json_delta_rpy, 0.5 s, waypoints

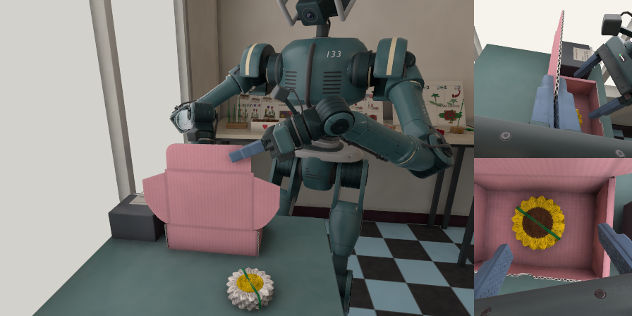R 513 -150 107, 39 26 -88, 57 -82 1, 98. L 562 -27 238, 33 -85 -40, -94 -33 -8, 2. Base. Camera 1087 266 431, -83 -46 -31, -48 88 -2

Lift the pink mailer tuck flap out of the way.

{"right": {"position": {"x": 22.5, "y": -78.7, "z": 43.9}, "rotation": {"roll": -5.1, "pitch": 0.9, "yaw": 17.7}, "grip": 0.38}, "left": {"position": {"x": -25.8, "y": -8.6, "z": -5.4}, "rotation": {"roll": 7.3, "pitch": -20.1, "yaw": -1.3}, "grip": 0.00}, "base": {"forward": -0.1, "left": 0.1, "turn_left": 0.0}}
